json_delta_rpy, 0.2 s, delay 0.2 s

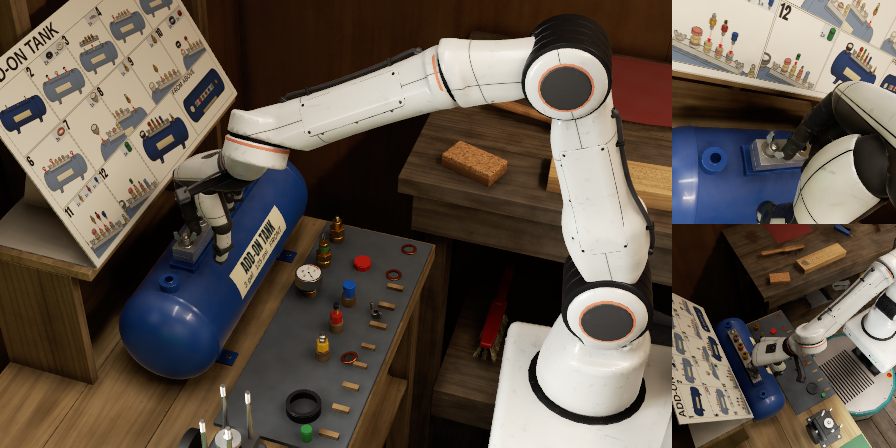R 665 -55 245, 1 -1 -100, 76 -65 1, 34, tips 21 30 177, 20 108 178, 9 62 106, -14 57 94, -30 55 85. Base. Camera 187 1088 1263, 18 -76 -63, -97 -24 1

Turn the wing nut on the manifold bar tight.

{"arm": {"position": {"x": 7.6, "y": 11.2, "z": -0.4}, "rotation": {"roll": 0.0, "pitch": -0.2, "yaw": -1.8}, "grip": 0.21, "index": {"index_x": 0.6, "index_y": -1.9, "index_z": -0.4}}}
